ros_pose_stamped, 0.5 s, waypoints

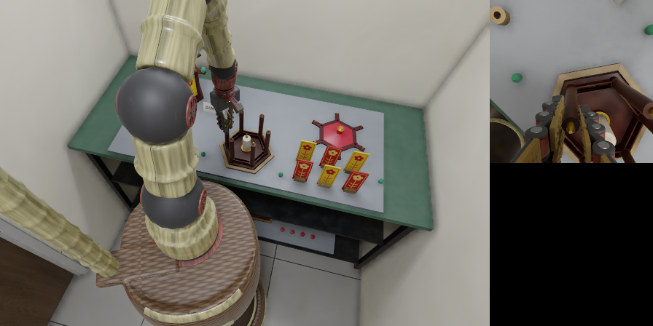R 467 -165 151, -1 0 -100, 46 -89 0, 16. Base. Camera -259 -82 1039, 52 -11 -84, -19 -98 2
pose: {position: {x: 0.4671, y: -0.1650, z: 0.1507}, orientation: {x: -0.972, y: -0.234, z: 0.003, w: 0.000}}
gripper: {position: 0.0157}
base: {forward: 0.0000, left: 0.0000, turn_left: 0.000}

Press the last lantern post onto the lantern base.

pose: {position: {x: 0.4638, y: -0.1635, z: 0.1386}, orientation: {x: -0.972, y: -0.235, z: 0.003, w: 0.001}}
gripper: {position: 0.0000}
